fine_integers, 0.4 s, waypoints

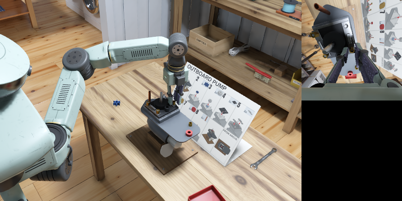R 757 31 262, 0 -1 -100, 97 -25 0, 19. Base. Camera 112 -639 1008, 48 61 -63, 79 -61 0
75737,3132,26217,24787,19260,-81,1884,0,0,0

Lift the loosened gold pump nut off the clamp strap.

75735,3148,26145,30846,5879,48,1887,-3,17,1
